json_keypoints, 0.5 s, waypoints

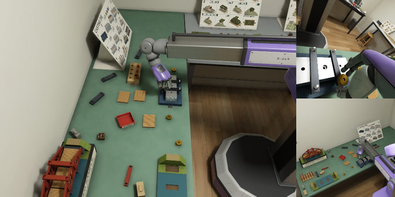R 723 -81 80, 0 0 -100, -74 68 0, 31, tips 15 25 122, 24 71 123, 6 70 122, -8 31 78, -18 32 70. Base. Camera 758 807 975, 3 -66 -75, -100 -7 2
{"arm": {"points": [723.1, -80.2, 199.7, 741.8, -97.8, 79.7, 704.4, -63.5, 79.6], "thumb": [14.7, 24.6, 121.7], "index": [24.0, 70.7, 123.0], "middle": [6.3, 70.0, 122.5], "ring": [-8.5, 31.4, 78.2], "little": [-18.0, 32.1, 70.2]}, "base": [0.0, 0.0, 0.000]}

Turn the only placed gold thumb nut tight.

{"arm": {"points": [723.3, -81.4, 199.3, 737.9, -95.7, 79.3, 708.8, -66.3, 79.4], "thumb": [14.7, 28.6, 121.7], "index": [24.0, 64.4, 123.0], "middle": [6.3, 66.0, 122.5], "ring": [-8.5, 31.4, 77.8], "little": [-18.0, 31.7, 69.9]}, "base": [-0.1, 0.0, 0.000]}
